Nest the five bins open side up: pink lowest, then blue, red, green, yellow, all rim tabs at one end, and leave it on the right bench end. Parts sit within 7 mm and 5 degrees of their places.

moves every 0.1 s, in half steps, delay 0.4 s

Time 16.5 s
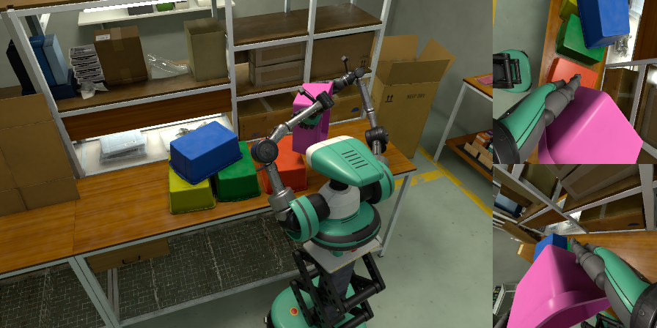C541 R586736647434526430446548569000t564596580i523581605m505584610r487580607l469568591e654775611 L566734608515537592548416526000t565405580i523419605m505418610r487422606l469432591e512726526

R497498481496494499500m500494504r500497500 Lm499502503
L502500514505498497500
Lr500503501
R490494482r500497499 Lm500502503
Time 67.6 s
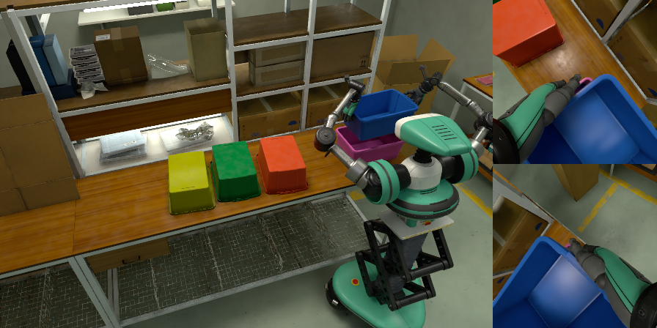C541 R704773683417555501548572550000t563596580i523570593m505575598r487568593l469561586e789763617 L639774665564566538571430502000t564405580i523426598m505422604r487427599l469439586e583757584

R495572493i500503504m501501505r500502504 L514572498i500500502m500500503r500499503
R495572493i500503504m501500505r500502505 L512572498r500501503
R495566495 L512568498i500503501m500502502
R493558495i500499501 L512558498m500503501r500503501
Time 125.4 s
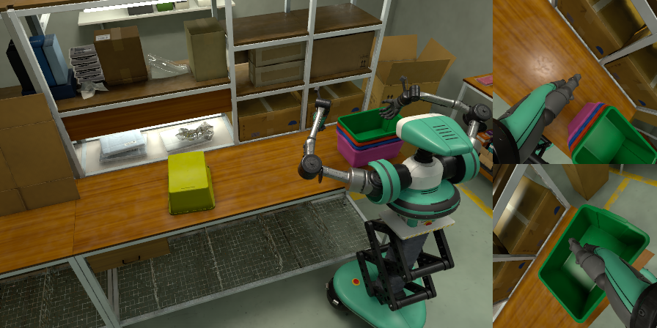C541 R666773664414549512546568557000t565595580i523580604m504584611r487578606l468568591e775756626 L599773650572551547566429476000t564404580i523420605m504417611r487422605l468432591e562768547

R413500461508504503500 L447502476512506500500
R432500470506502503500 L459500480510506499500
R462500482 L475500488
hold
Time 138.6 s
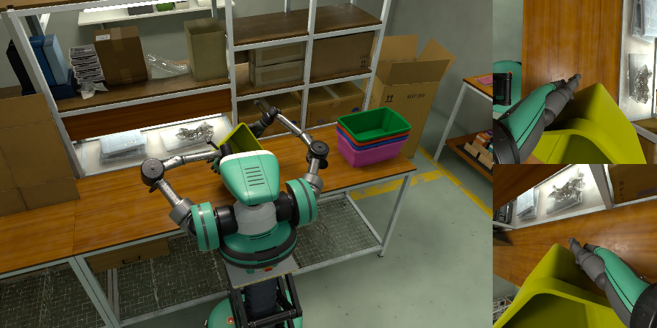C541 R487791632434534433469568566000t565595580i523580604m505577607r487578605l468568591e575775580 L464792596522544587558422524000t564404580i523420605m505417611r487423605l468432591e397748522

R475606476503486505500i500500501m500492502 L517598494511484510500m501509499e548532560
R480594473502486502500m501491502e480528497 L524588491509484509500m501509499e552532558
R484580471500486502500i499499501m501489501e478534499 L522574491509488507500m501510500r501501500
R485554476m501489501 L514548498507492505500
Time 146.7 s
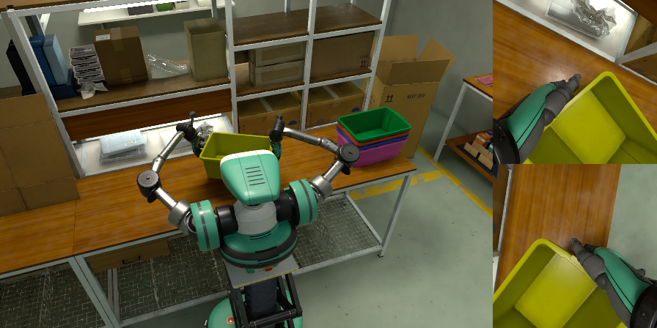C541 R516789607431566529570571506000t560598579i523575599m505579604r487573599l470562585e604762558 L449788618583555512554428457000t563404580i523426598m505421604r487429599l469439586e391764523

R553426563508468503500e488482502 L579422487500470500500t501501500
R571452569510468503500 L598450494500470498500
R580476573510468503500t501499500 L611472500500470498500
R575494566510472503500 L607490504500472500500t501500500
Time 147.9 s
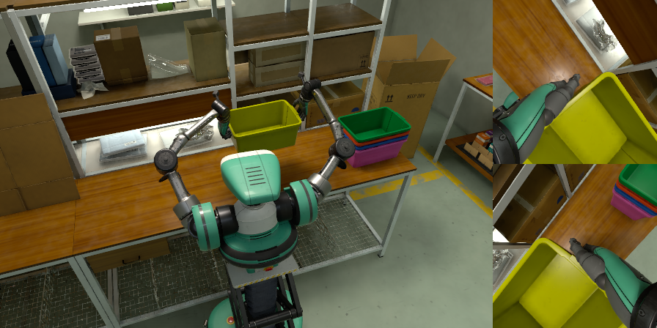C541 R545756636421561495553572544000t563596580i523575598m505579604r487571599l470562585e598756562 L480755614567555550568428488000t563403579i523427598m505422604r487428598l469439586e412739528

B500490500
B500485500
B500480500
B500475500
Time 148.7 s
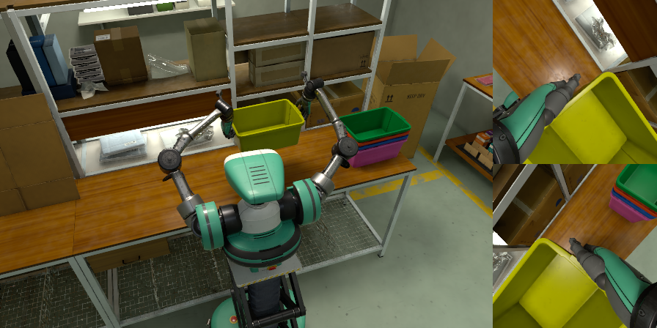C541 R549756637421561496553572545000t564596580i523575598m505579604r487571599l470562585e603756564 L485755615567555550568428488000t564403579i523427598m505422604r487428598l469439586e418739529

B500452501
B500449500
B500446500
B500443500
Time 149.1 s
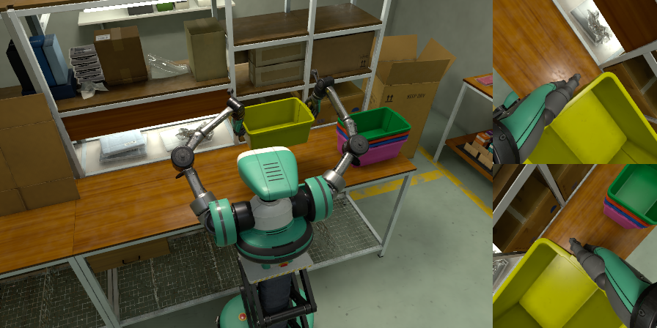C541 R560756641421561496553572545000t564596580i523575598m505579604r487571599l470562585e617756568 L496755619567555550568428488000t564403579i523427598m505422604r487428598l469439586e431739533

B500440500
B500437500
B500436501
B500435501
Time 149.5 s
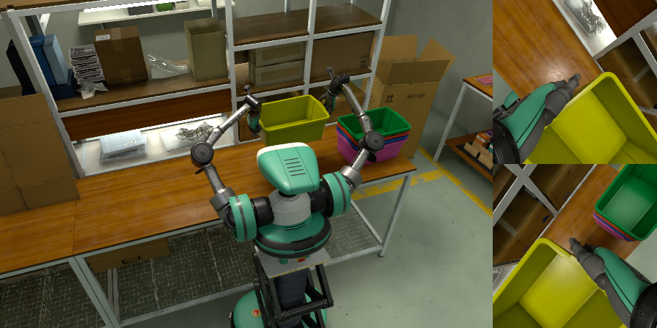C541 R582756647421561496553572545000t564596580i523575598m505579604r487571599l470562585e636756574 L518755626567555550568428488000t564403579i523427598m505422604r487428598l469439586e451739539

B500435500
B500434500
B500434500
B500434501
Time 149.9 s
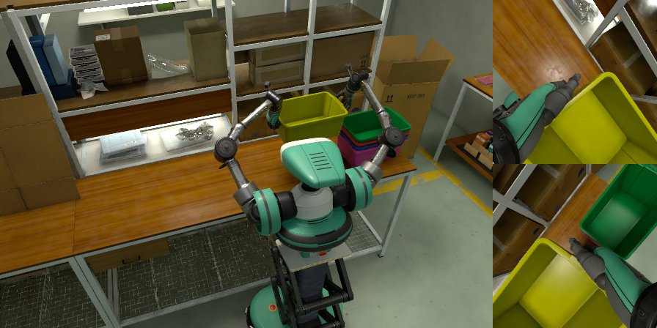C541 R606756655421561496553572545000t564596580i523575598m505579604r487571599l470562585e660756581 L542755633567555550568428488000t564403579i523427598m505422604r487428598l469439586e475739546

B500436500
B500437500
B500439500
B500441501
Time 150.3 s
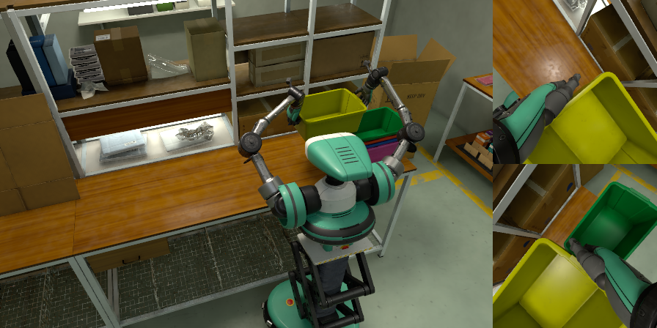C541 R632756663421561496553572545000t564596580i523575598m505579604r487571599l470562585e686756589 L568755641567555550568428488000t564403579i523427598m505422604r487428598l469439586e500739554

B500444500
B500447500
B500451500
B500454501
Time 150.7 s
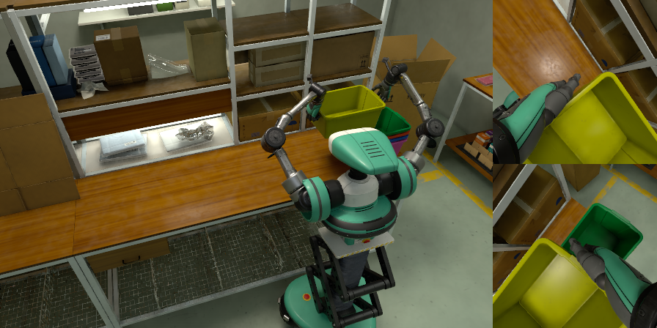C541 R654756670421561496553572545000t564596580i523575598m505579604r487571599l470562585e710756597 L590755647567555550568428488000t564403579i523427598m505422604r487428598l469439586e525739562

B500458500
B500463500
B500468500
B500472501
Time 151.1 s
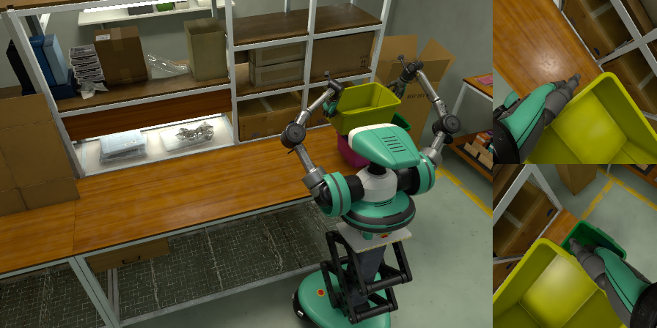C541 R675756676421561495553572545000t564596580i523575598m505579604r487571599l470562585e731756603 L611755654567555550568428488000t564403579i523427598m505422604r487428598l469439586e546739568

B500477500
B500482500
B500487500
B500493500
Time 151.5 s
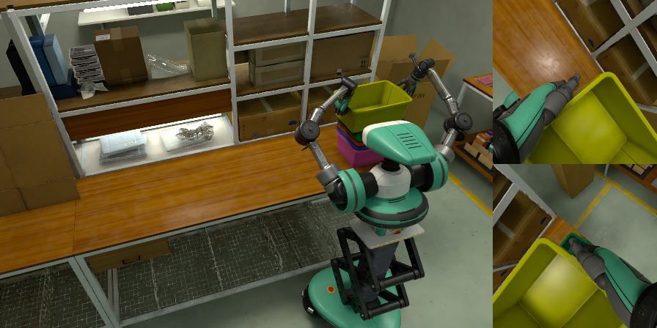C541 R693756682421561495553572545000t564596580i523575598m505579604r487571599l470562585e746756608 L629755659567555550568428488000t564403579i523427598m505422604r487428598l469439586e561739573

hold
hold
R492514499502496500500 L510514498500498498500
R501532504502494500500i500500501m500499502r500501502l499501501 L523530495500494498500t500501500i500499502m500500502r500500502l500499501
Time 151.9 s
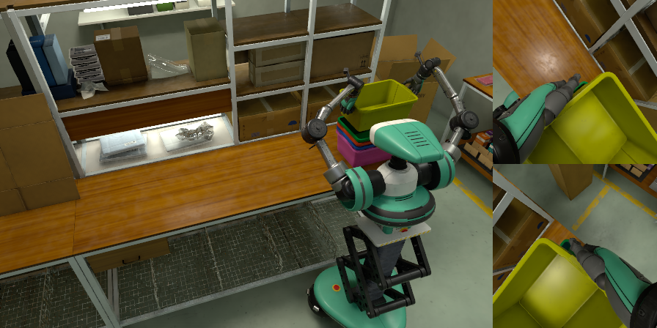C541 R700756684421561495553572545000t564596580i523575598m505579604r487571599l470562585e754756610 L636755662567555550568428489000t564403579i523427598m505422604r487428598l469439586e568739575

R505550505500494500500i500503504m500501503r500503502l499504504 L527548498i500497503m500499503r500497504l499495504
R502558500t501499500i500503503m500503505r500505504l499506505 L520556501i500495504m500496505r500494507l499494504
R494562497i500504505r500504504 L512564502t501500501i500496503l499494503
R493562495i500503505m500501504l500503502 L508562499i500497503m500498504r500496505l500496502
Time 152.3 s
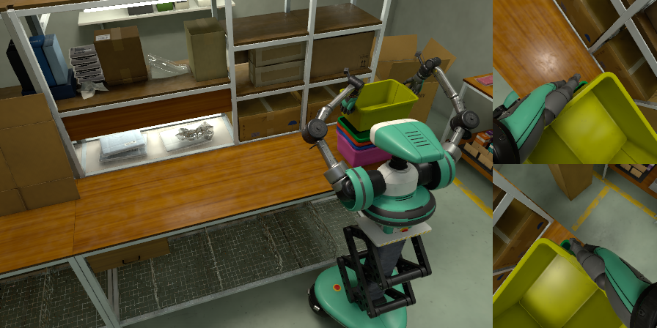C541 R700756684421561495553572546000t564596580i523575598m505579604r487571599l470562585e755757610 L636756662567555551568428489000t564403579i523427598m505422604r487428598l469439586e569739575

R493564495m500500504r500502504 L508562499i500497504m500499504
R495564495m500500504r500502504 L510562499i500497504r500501502
R495560495m500498502 L510558501
R495552495i500497500m500496501 L510550501t500501500m500503501
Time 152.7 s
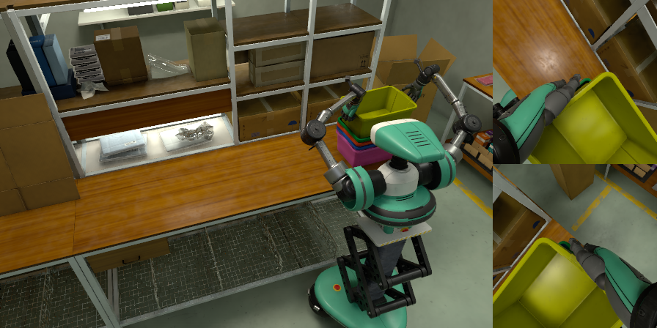C541 R702766685421561494552572547000t564596580i523579602m505583607r487576602l469567590e759762609 L639766661565555552568428490000t564404579i523423601m505417608r487423603l468434589e567742576

R493532495 L508530501i500501500m500505501r500504500
Ri500496500m500495500r500498500 L508510501i500502500r501505500
Ri500496499m500494500 Lm501506500
Ri500495499m500494500 Li500503499r501505499
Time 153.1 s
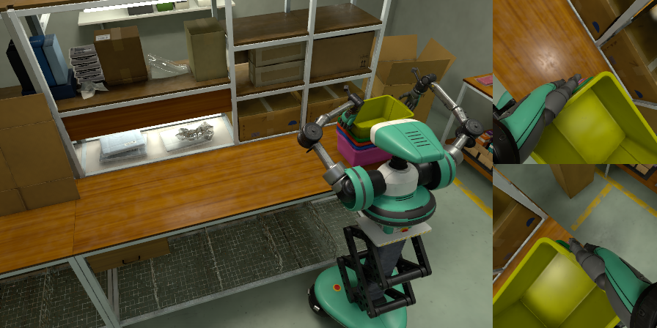C541 R702780685422562494552571547000t565595580i523584606m505588612r487581607l469569591e763767606 L639780661565555552568428491000t565404580i523417606m505412612r487418607l469431591e564746577

R492500497m500493499r500498499 L506498501m500506500r500505499
R498500500r500498499 L500498498t500499500i500502498m500506500r500505499e497494493
R508500501i500496499m500494499 L491498495m500506500r500505499
R516498504 L483496493m500505499
R523498506i500499499 L477498491m500502499r500499500
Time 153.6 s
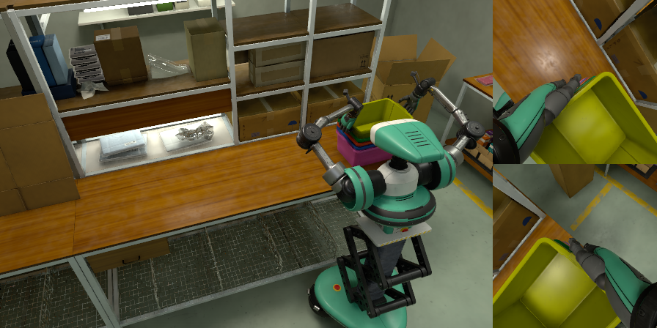C541 R703784685422562494553571547000t565595580i523582606m505587612r487580607l469569591e764769606 L639784661565555552568428491000t565405580i523418606m505414612r487420607l469431591e563748578

R531496511i500500499m500502500 L470496487m500497499r500497500
R537490512m500503500 L464490486t500501500
R531462511i500501500m500503500 L470462487m500497500
R521432505i500502501m500502500r500501500e482470511 L479432489
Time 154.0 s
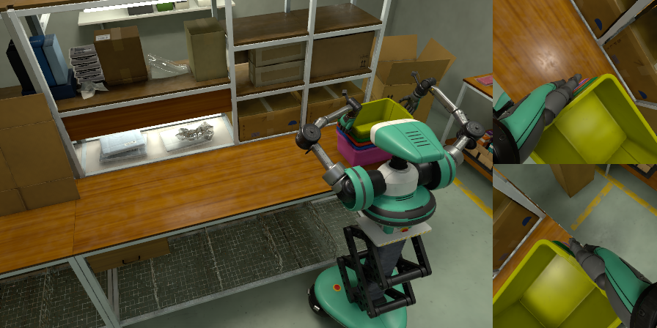C541 R704784686421561493552572547000t565595580i523579605m505581611r487578606l469569591e764769606 L638784660566554552568427490000t565404580i523420605m505419612r487425606l469431591e562747576

R514408488e483462508 L491408480
R517402468i500501500e490466499 L501404464
R523414441e511482479 L513414437t500499500
R532436422 L518436418i500499500
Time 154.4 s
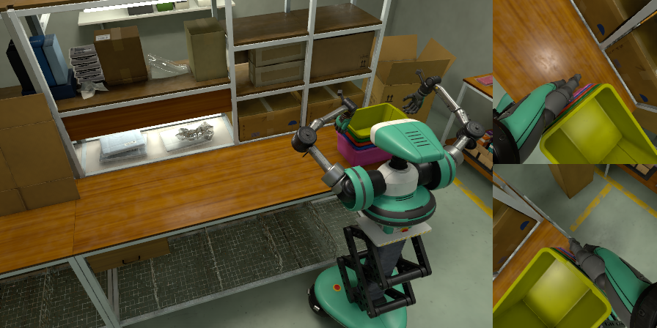C541 R711781688421561493551572547000t565595580i523578604m505583611r487578606l469569591e763768606 L631781658566554552568427490000t564404580i523420604m505417611r487422606l469431591e557748572

R532454424 L520452420
R525468441 L513468437
R511482467 L507484467t500501500
L501494490t501501500
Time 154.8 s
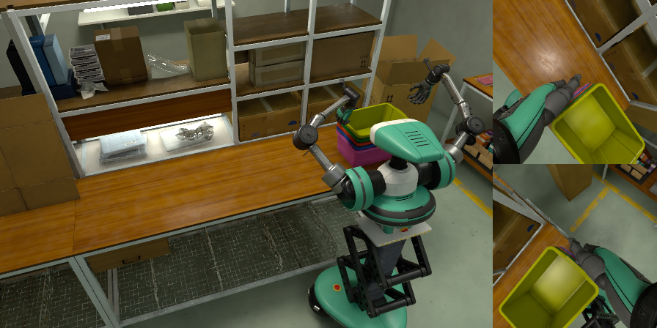C541 R713765685421561493552572547000t565595580i523580605m505584611r487579606l469569591e762762605 L630765653566554552568427490000t565405580i523420604m505416611r487422606l469431591e558741567

Lt500501500
hold
Lt499500500
hold
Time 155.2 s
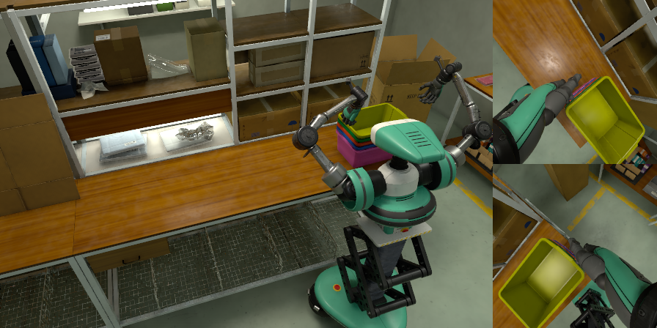C541 R719756670421561494552571547000t565595580i523580605m505584611r487579606l469569591e767763600 L634756637566554552568427490000t565404580i523419604m505416611r487422606l469431591e556738562

R500498498 L500500498
R502498498 L500500498
hold
hold
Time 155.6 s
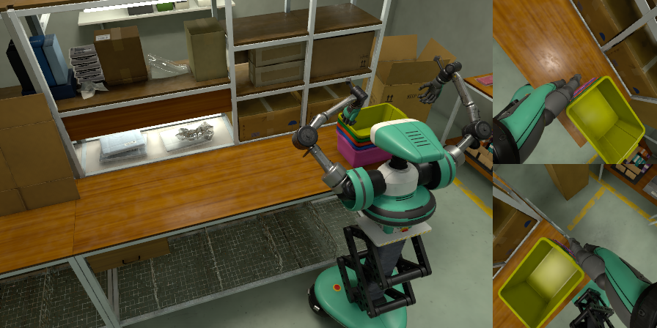C541 R719756670421561493552572547000t565595580i523580605m505584611r487579606l469569591e766763600 L634756638566554552568427490000t564405580i523419604m505416611r487422606l469431591e556738562

hold
hold
hold
hold
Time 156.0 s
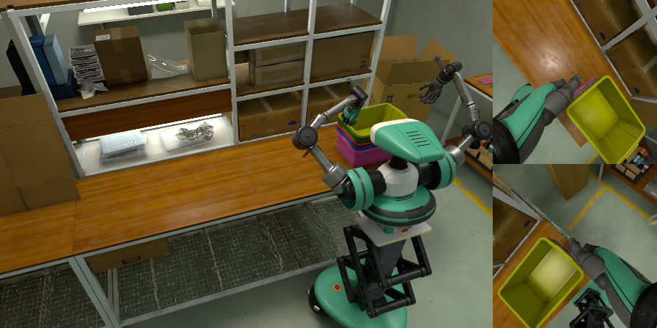C541 R719756670421561493552572547000t565595580i523580605m505584611r487579606l469569591e767763600 L634756637566554552568427490000t564405580i523419604m505416611r487422606l469431591e556738562

hold
hold
hold
hold
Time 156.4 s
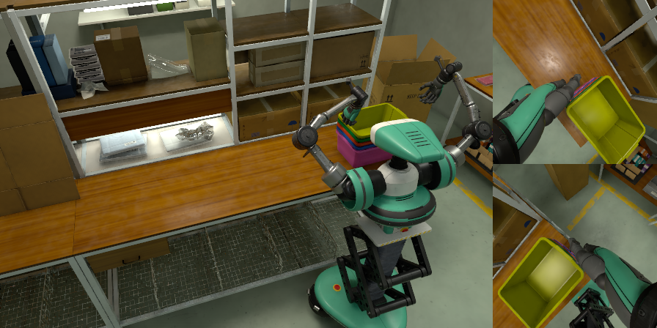C541 R719756670421561493552572547000t565595580i523580605m505584611r487579606l469569591e767763600 L634756637566554552568427490000t564405580i523419604m505416611r487422606l469431591e556738562

hold
hold
hold
hold
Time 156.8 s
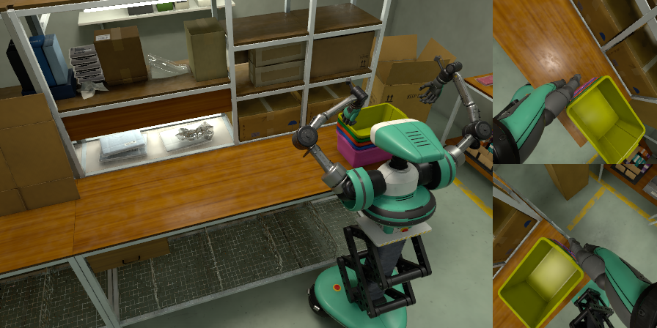C541 R719756670421561493552572547000t565595580i523580605m505584611r487579606l469569591e767763600 L634756637566554552568427490000t564405580i523419604m505416611r487422606l469431591e556738562

done
